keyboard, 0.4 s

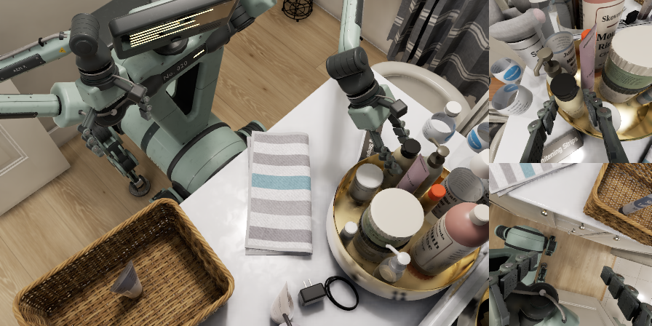R -243 845 502, 8 97 -22, -65 -11 -75, 116. L 337 877 473, 56 71 -43, -61 1 -79, 48. Camera 1016, 1 89 46, 100 -1 0

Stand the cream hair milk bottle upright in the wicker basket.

L> r39 x9
